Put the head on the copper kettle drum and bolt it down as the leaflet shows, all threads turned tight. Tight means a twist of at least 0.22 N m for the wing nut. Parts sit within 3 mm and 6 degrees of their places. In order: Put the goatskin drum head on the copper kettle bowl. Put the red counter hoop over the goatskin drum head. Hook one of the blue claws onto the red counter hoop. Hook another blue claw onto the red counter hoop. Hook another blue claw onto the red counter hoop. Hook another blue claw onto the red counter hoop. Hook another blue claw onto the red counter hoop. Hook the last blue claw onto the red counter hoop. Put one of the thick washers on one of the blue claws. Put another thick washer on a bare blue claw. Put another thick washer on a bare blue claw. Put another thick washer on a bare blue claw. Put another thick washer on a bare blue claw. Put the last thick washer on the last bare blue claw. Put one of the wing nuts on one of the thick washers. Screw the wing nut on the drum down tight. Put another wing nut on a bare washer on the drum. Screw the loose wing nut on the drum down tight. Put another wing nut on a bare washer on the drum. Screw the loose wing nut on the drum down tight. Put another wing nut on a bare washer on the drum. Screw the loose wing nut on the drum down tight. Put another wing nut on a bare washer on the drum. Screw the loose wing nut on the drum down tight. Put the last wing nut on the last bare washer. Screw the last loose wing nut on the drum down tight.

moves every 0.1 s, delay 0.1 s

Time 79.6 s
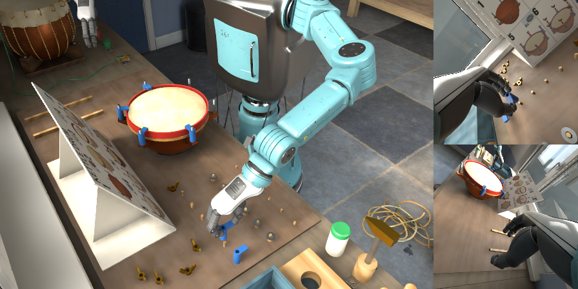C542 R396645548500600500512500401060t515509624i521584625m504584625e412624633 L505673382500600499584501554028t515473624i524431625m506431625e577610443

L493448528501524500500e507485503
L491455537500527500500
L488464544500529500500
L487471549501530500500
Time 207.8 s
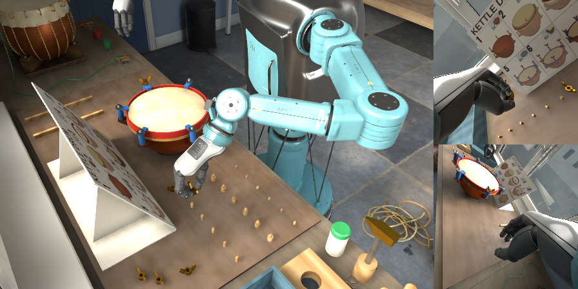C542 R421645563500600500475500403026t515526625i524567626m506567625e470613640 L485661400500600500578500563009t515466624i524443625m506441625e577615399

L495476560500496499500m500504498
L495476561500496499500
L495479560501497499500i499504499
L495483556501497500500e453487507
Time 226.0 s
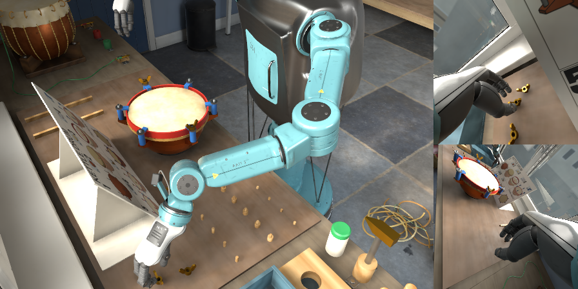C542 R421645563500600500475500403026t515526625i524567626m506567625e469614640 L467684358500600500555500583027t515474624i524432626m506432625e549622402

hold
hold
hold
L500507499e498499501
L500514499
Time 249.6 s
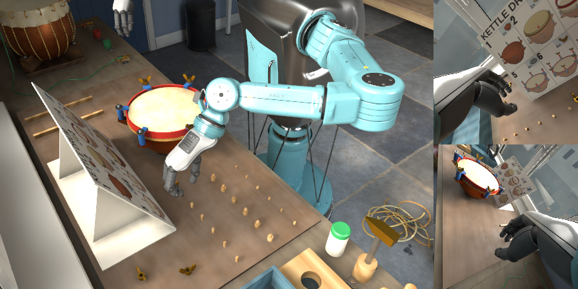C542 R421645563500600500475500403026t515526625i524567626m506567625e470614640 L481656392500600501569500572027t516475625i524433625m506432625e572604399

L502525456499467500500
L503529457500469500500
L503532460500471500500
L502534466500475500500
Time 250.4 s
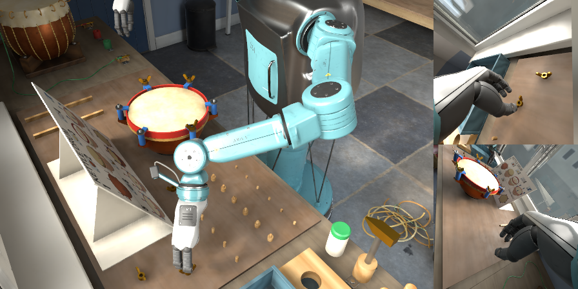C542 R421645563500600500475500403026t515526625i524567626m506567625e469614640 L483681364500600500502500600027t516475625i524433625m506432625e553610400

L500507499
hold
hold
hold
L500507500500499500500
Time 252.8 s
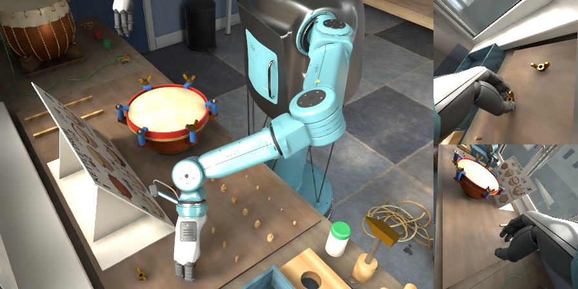C542 R421645563500600500475500403026t515526625i524567626m506567625e469614640 L482692364500600500498500600012t515469625i524441625m507443625e549615402

Lt500496499i499501500m500502499
Lt501492498i499502499m500503498
Lt501491497m499504498
Lt501490497i499505498m499505498
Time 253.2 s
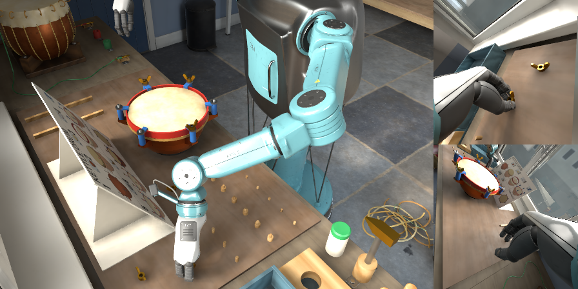C542 R421645563500600500475500403026t515526625i524567626m506567625e469614640 L482691364500600500498500600010t515468625i524443626m507444625e549615402

hold
hold
hold
hold
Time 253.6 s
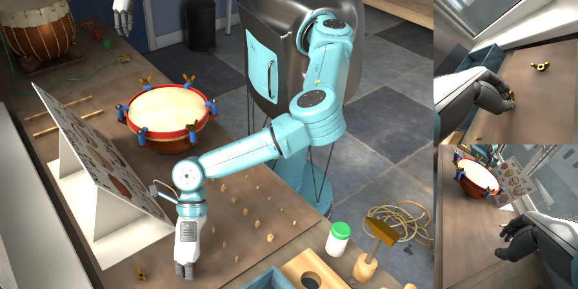C542 R421645563500600500475500403026t515526625i524567626m506567625e469614640 L482692364500600500498500600008t515467624i524443625m506445625e549615402

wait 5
L500496499
L500486500
L498472502
L497461506
L495455513e504478500
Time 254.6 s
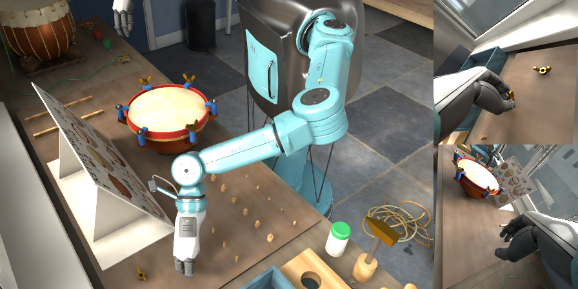C542 R421645563500600500475500403026t515526625i524567626m506567625e469614640 L482686364500600500498500600008t515467624i524443625m506445625e550613401

L490453523
L484455534
L480462543
L478468548500501499500
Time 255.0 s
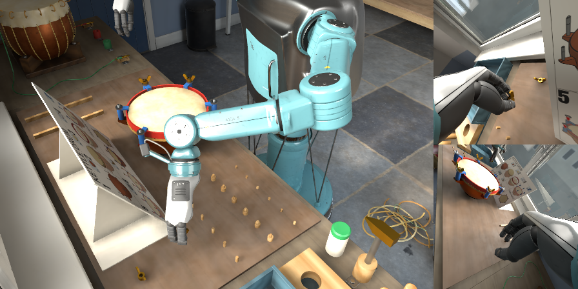C542 R421645563500600500475500403026t515526625i524567626m506567625e470613640 L478667373499600500498500600008t515467624i524443625m506445625e550604402

L477474551e477484510
L477478552e473483513
L476481553
L476482554501501500500t500491498
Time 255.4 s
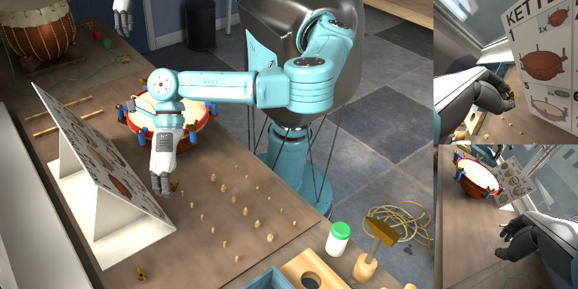C542 R421645563500600500475500403026t515526625i524567626m506567625e469614640 L469655394500600499499501600008t515467624i524443625m506445625e541598406

L476483554
L475484554e466490524
L475486555e466483530
L477489553e467483533
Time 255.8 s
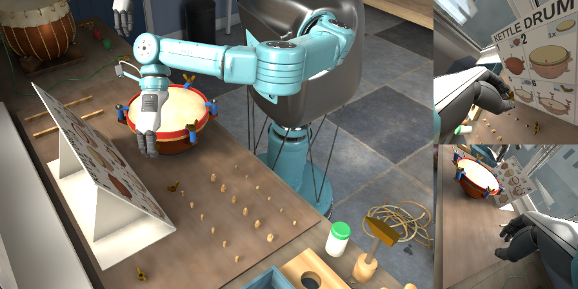C542 R421645563500600500475500403026t515526625i524567626m506567625e469614640 L460648418500600500500500600008t514467625i524443625m506445625e527594415

L479493549500501500500e471483534
L481501541e475490531
L485510532e481497524
L491517521
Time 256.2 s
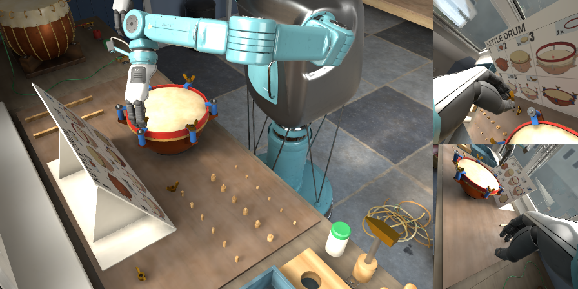C542 R421645563500600500475500403026t515526625i524567626m506567625e469614640 L451645438500600500501500600008t514467625i524443625m506445625e515587429

L496519509
L498514503
hold
L500501500
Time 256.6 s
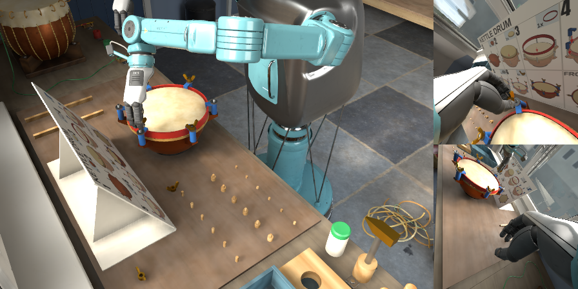C542 R421645563500600500475500403026t515526625i524567626m506567625e469614640 L449652444500600500501500600008t514467625i524443625m506445625e511590433

hold
hold
L500502499499500500500
L499504498498500500500
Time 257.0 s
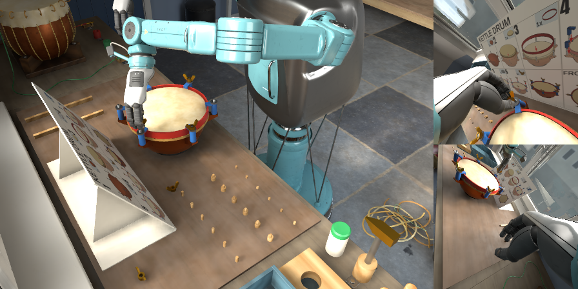C542 R421645563500600500475500403026t515526625i524567626m506567625e469614640 L449652444500600500501500600008t514467625i524443625m506445625e511590433

L499505498
L500504499
L500504500
L500504500
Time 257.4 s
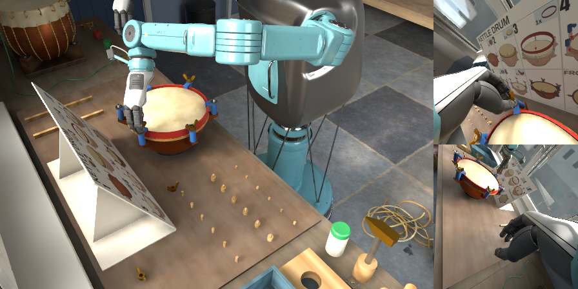C542 R421645563500600500475500403026t515526625i524567626m506567625e469614640 L448654444500600498501502600008t514467625i524443625m506445625e510591433

L500504500
L500503500500503500500
L500502500500516500500
L500501499500531500500
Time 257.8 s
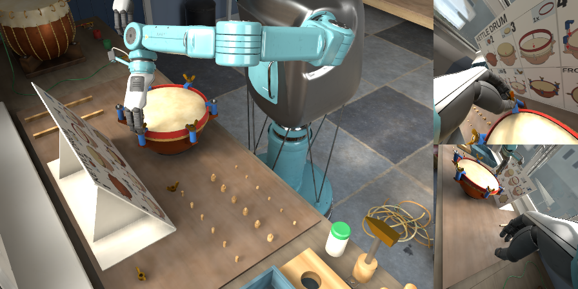C542 R421645563500600500475500403026t515526625i524567626m506567625e469614640 L448655444500600498505502600008t514467625i524443625m506445625e510592433

L500501499500539500500e525494474
L500501499500541500500
L500501500500541500500t499491497m500502499e530498473
L500501500500538500500
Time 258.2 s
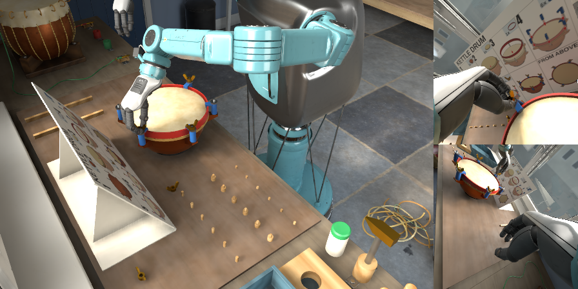C542 R421645563500600500475500403026t515526625i524567626m506567625e469614640 L448655444499600498557502582008t515467625i524443625m506446625e519590423

L500501500500524500500
hold
hold
L500501499501500500500
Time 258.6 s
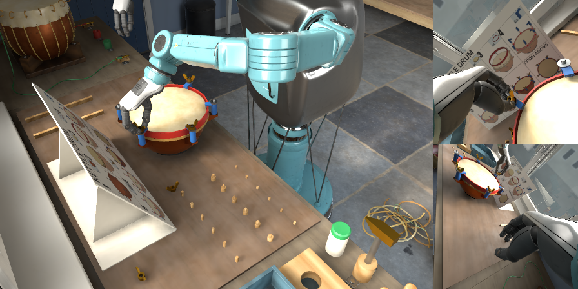C542 R421645563500600500475500403026t515526625i524567626m506567625e470613640 L448655444499600498578502562008t515467624i524443625m506445625e526591417

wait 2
Lt500496499i500503500m500501500
Lt500499500i500500501m500500501
Lt500501500i500499500m500499500
Lt500501500i500498500m500498500
Lt500502499i500497499m500497499
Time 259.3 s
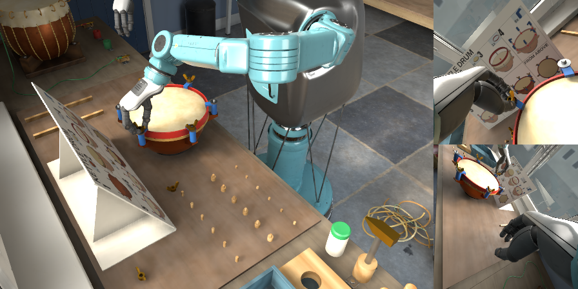C542 R421645563500600500475500403026t515526625i524567626m506567625e470613640 L448655444499600499578502562010t515468625i524442626m506445626e526591417

L500500500t500503500i500497500m500497500
Lt500509500i500491500m500489500
Lt500512500i500487500m500485500
Lt500508500
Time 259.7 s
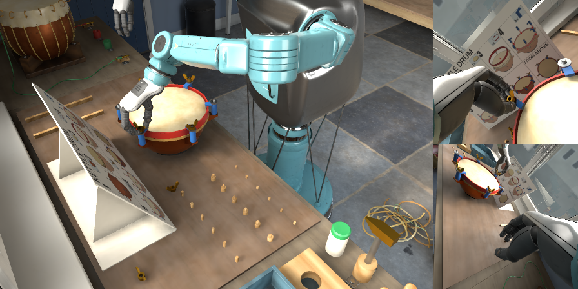C542 R421645563500600500475500403026t515526625i524567626m506567625e470613640 L448656443499600499578501562018t515472624i524438626m506440625e526591417

hold
hold
hold
L498499500
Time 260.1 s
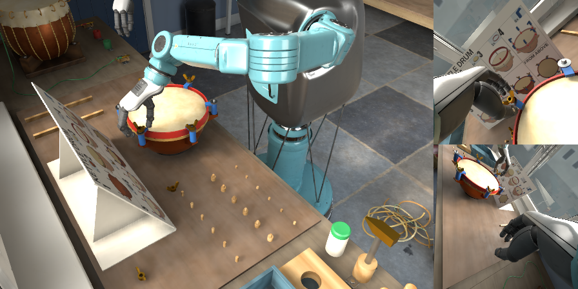C542 R421645563500600500475500403026t515526625i524567626m506567625e470613640 L448655444499600499578502562038t515480624i524427626m506427625e526591417

L494497499501500499500
L494497496
L500498492
L504500488
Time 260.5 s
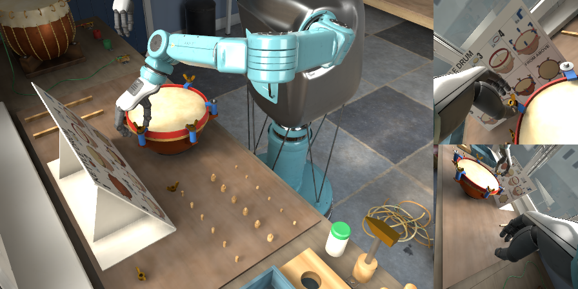C542 R421645563500600500475500403026t515526625i524567626m506567625e470613640 L447655443500600500578500562038t515480624i524427626m506427625e526591417

L503500486500499500500
L498501486
L494500487e501498500
L491500489t499497500
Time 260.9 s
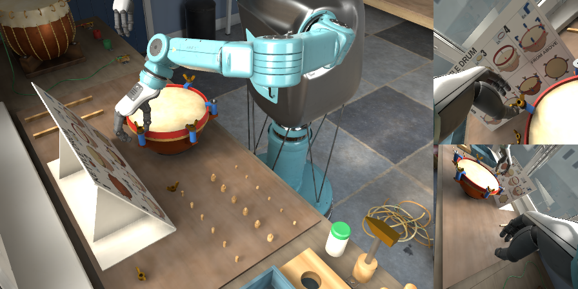C542 R421645563500600500475500403026t515526625i524567626m506567625e470613640 L447655437500600500578500563040t516482625i524427626m506427625e528592415

L488500492
L486500497500499500500t499495499
L486500502t500494499
L487500506t501494499
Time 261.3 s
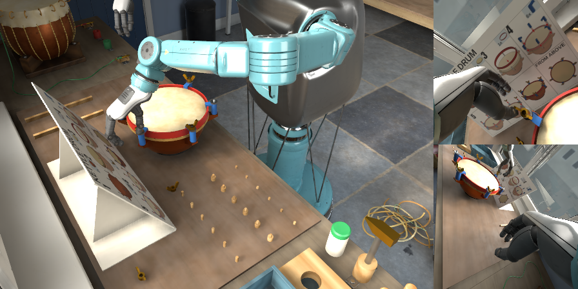C542 R421645563500600500475500403026t515526625i524567626m506567625e470613640 L442655435500600500577500563040t513482625i524427626m506427625e526592417

L489500509t502495499
L493500512
L497500515500499500500t503497500
L501501515t504499501
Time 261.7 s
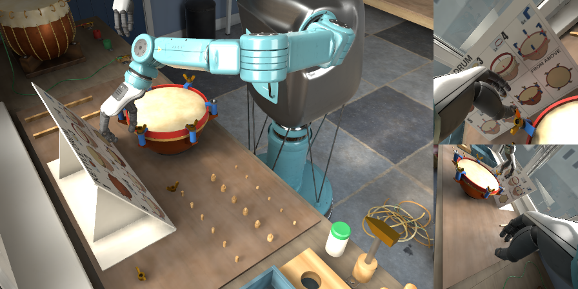C542 R421645563500600500475500403026t515526625i524567626m506567625e470613640 L438655438500600500577500564034t513476623i524427626m506427625e522592420

L505501514t504501501
L510501511t504503501
L513501508500499500500t503505501
L514501504t502506501
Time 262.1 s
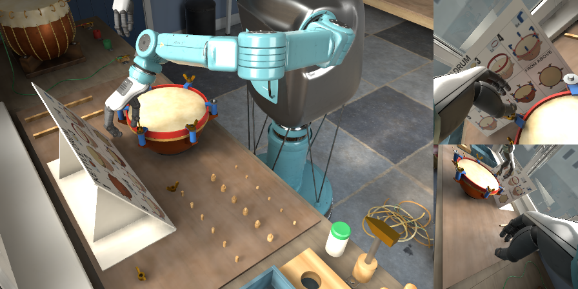C542 R421645563500600500475500403026t515526625i524567626m506567625e470613640 L441654443500600500577500564031t516474624i524427626m506427625e521592421

L514501500t501507501e507495496
L513501494t499507501
L511500491t497506500
L508500488t496505500
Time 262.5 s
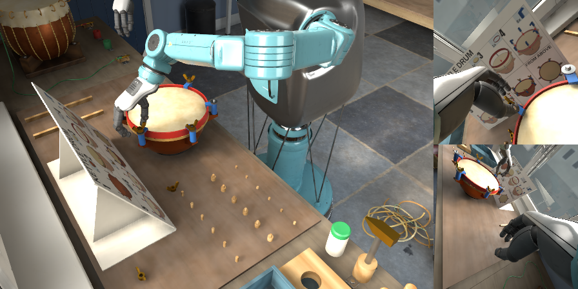C542 R421645563500600500475500403026t515526625i524567626m506567625e470613640 L446655443500600500576500565037t519479625i524427626m506427625e524590418

L504500486500499500500t495504500
L500500485t495501500
L495500486t495499499
L491500488t495496499
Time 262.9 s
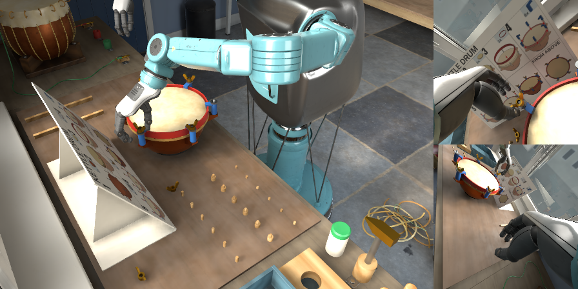C542 R421645563500600500475500403026t515526625i524567626m506567625e470613640 L447655437500600500575500566043t516485625i524427626m506427625e527591416

L488500491t497495499
L487500496500499500500t498493499
L486500502t501493500
L487500506t502493500
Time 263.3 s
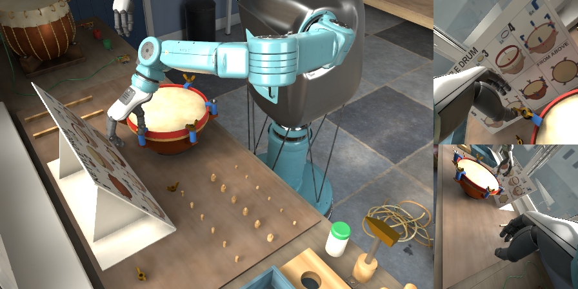C542 R421645563500600500475500403026t515526625i524567626m506567625e470613640 L443655434500600500575500566041t511483624i524427626m506427625e526592416

L489500509t503493500
L492500512t504495500
L495500514500499500500t505496500e491496509
L500500514t505498500
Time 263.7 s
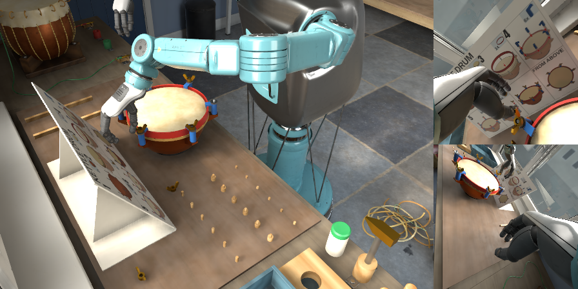C542 R421645563500600500475500403026t515526625i524567626m506567625e470613640 L439655438500600500575500566034t512476624i524427626m506427625e522593420

L505501514t505500500
L509501512t505503500
L512501509t504505501
L514501505500499500500t503507501
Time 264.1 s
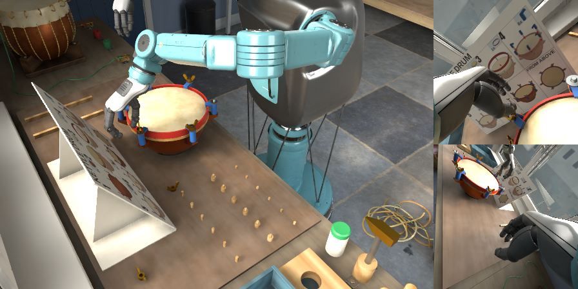C542 R421645563500600500475500403026t515526625i524567626m506567625e470613640 L441655443500600500574500567031t516473623i524427626m506427625e520591421

L515501501t501507501
L513500496t499507501
L511500491t497506501
L508500488t496505500
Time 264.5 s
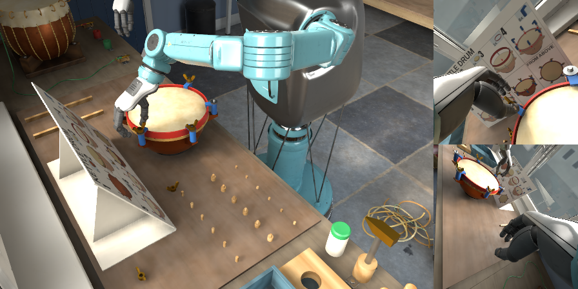C542 R421645563500600500475500403026t515526625i524567626m506567625e470613640 L446655443500600500574500567037t520479624i524427626m506427625e524591419

L505501486500499500500t495504500
L501501485t494502500
L497501485t494499500e501500499
L492500488t495497500e497500502
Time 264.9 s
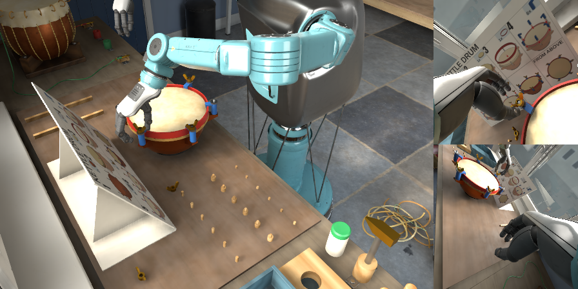C542 R421645563500600500475500403026t515526625i524567626m506567625e470613640 L447655437500600500573500568043t517485625i524427626m506427625e527591416

L488499491t497495499e495499504
L487499496500500500500t499493499e491501506
L487500500500499500500t500492499
L486501504t502493499
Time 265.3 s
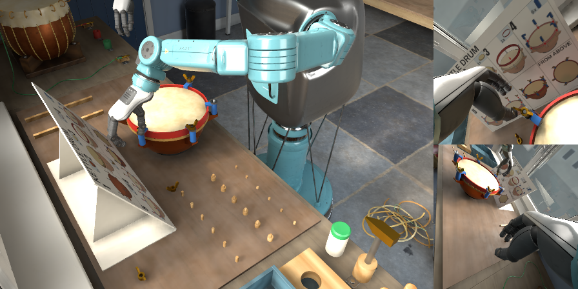C542 R421645563500600500475500403026t515526625i524567626m506567625e470613640 L443655434500600500573500568041t511483624i524427626m506427625e525591417

L488499508t503494500
L492500511t504495500
L495500513500499500500t505496500
L499500514t506498500
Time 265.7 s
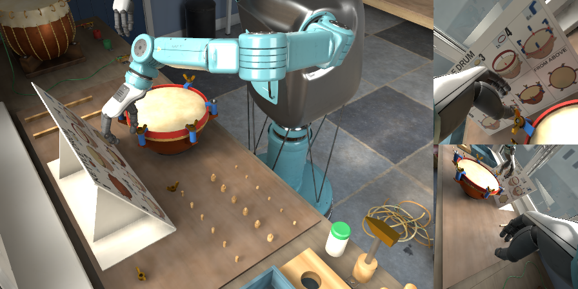C542 R421645563500600500475500403026t515526625i524567626m506567625e469614640 L439655438500600500573500569035t511477624i524427626m506427625e521592420

L503501514
L507501513t505503501
L511501510t504505501
L514501506500499500500t503506501
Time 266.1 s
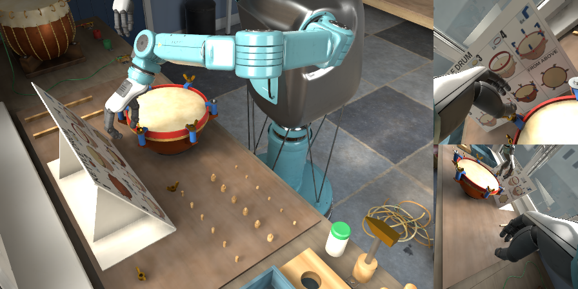C542 R421645563500600500475500403026t515526625i524567626m506567625e469614640 L441655443500600500572500569031t516473624i524427626m506427625e520592422

L515500501t501507501
L514500497t499507501
L512501492t497506501e510495494
L509501489500499500500t496505500e508497495
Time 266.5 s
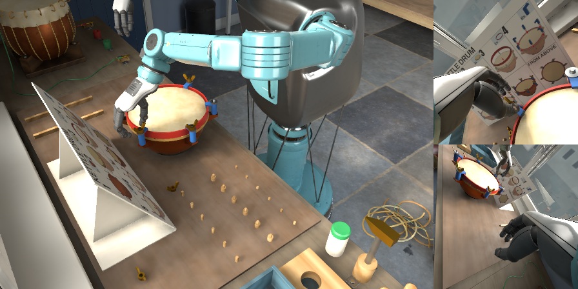C542 R421645563500600500475500403026t515526625i524567626m506567625e469614640 L446655443500600500571500570037t520479625i524427626m506427625e523591419

L505500487t495503500
L503499494t494502500
L503496508t493499499
L504495515t493498499
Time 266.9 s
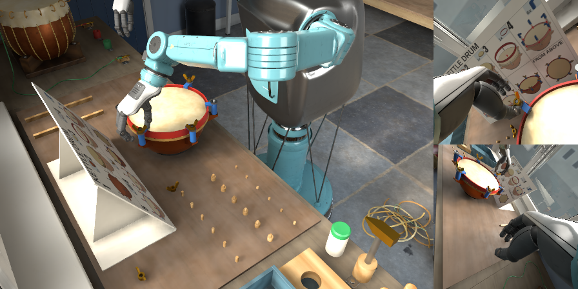C542 R421645563500600500475500403026t515526625i524567626m506567625e470613640 L448655440500600501571500571042t517484625i524427626m506427625e526590417

Lt498497499
L500499503t501498500
L500500500t502498500
hold
Lt501494500i497507500m498508500
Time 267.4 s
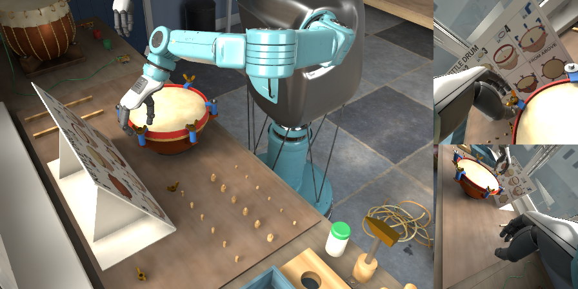C542 R421645563500600500475500403026t515526625i524567626m506567625e470613640 L449654443500600500571500571038t514480624i524427626m506427625e525589418

Lt501490500
Li498508500m499508500
hold
hold
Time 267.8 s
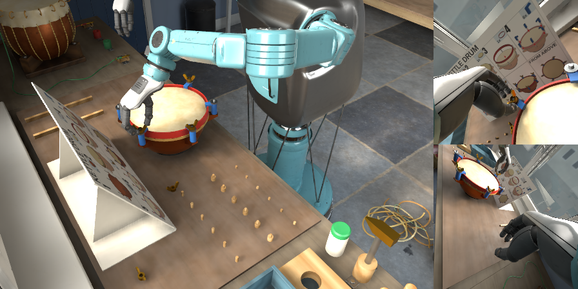C542 R421645563500600500475500403026t515526625i524567626m506567625e470613640 L449654443500600500571500571023t515472624i521434626m504435625e525589418

hold
hold
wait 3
L499501500500516500500
L498501500500533500500
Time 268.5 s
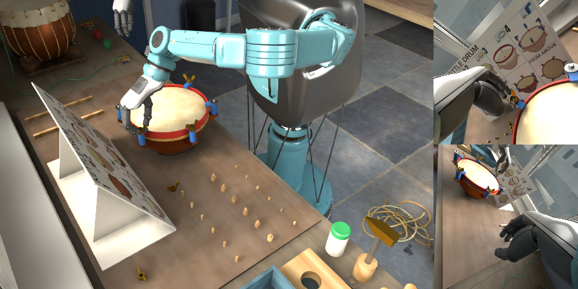C542 R421645563500600500475500403026t515526625i524567626m506567625e470613640 L449654444500600500573500569019t515470624i521436626m504437625e525589418

L498500499500540500500e524506482
L499500500500540500500
L499500501500540500500t498498500i500502499
L499500501500539500500t496497500i500503499
